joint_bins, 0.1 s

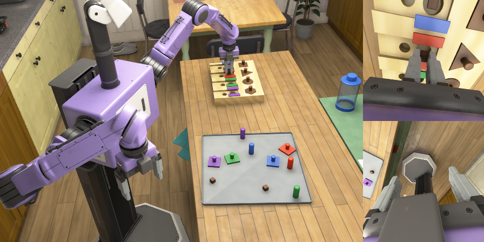R joints 160 70 55 112 0 -145 123, 375 -330 340, 0 0 -100, -41 -91 0, 94. L joints 152 39 -66 88 31 -56 -130, 223 711 71, 0 0 -100, 89 46 0, 16. Torso joints 709. Base. Camera 824 -863 1082, -39 68 -62, 89 45 -8

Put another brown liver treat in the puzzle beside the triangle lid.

128 128 128 128 128 128 128 255 127 130 129 128 127 130 127 35 128 128 128 128
